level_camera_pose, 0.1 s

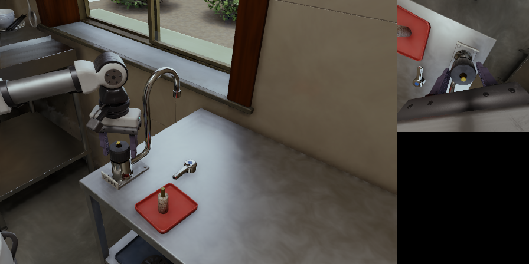R -179 497 611, -1 100 0, -100 -1 7, 61. Base. Camera 584, 3 57 82, 100 -5 0
R455624403499600500400499507061 B500500500

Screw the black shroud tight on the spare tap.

R455624403500600499408499461061
